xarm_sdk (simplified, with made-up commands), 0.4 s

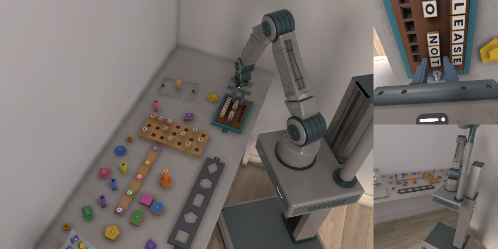R 144 -420 40, 0 0 -100, 80 -59 0, 28. Base. Camera 771 822 1413, -19 -63 -75, -97 24 5
arm.set_servo_cartesian([143.9, -419.6, 40.3, 180.0, 0.1, 53.5])
arm.set_gripper_position(213)
base.move(0.0, 0.0, 0.0)

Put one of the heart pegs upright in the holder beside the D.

arm.set_servo_cartesian([147.0, -418.9, 57.6, 180.0, 0.2, 53.5])
base.move(0.1, 0.0, 0.0)
